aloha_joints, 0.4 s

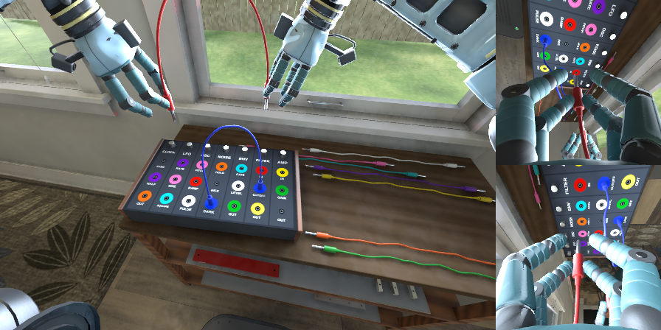R joints 110 11 -83 60 -66 91 54, 531 25 323, 2 36 -93, -100 1 -2, 23, tips 19 -20 131, 19 20 131, -19 12 131, -19 -13 131. L joints 119 67 -86 104 -65 96 60, 447 252 328, 19 -30 -93, 95 30 10, 23, tips 19 20 131, 19 -20 131, -19 -12 133, -19 12 134. Torso joints 598. Base. Camera 131 15 536, 66 12 -75, 18 -98 0
[2.076, 1.172, -1.505, 1.817, -1.126, 1.674, 1.043, 0.21, 0.019, 0.020, 0.131, 0.019, -0.020, 0.131, -0.019, -0.012, 0.133, -0.019, 0.012, 0.134, 1.925, 0.200, -1.447, 1.052, -1.153, 1.594, 0.951, 0.21, 0.019, -0.020, 0.131, 0.019, 0.020, 0.131, -0.019, 0.012, 0.131, -0.019, -0.013, 0.131, 0.598, 0.000, 0.000, 0.000]

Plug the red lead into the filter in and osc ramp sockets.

[1.877, 1.313, -1.591, 2.024, -1.277, 1.430, 1.017, 0.21, 0.019, 0.020, 0.131, 0.019, -0.020, 0.131, -0.019, 0.004, 0.126, -0.019, -0.003, 0.128, 1.747, 0.310, -1.530, 1.290, -1.255, 1.386, 0.991, 0.21, 0.019, -0.020, 0.131, 0.019, 0.019, 0.131, -0.019, -0.005, 0.124, -0.019, 0.004, 0.124, 0.598, 0.000, 0.000, 0.000]
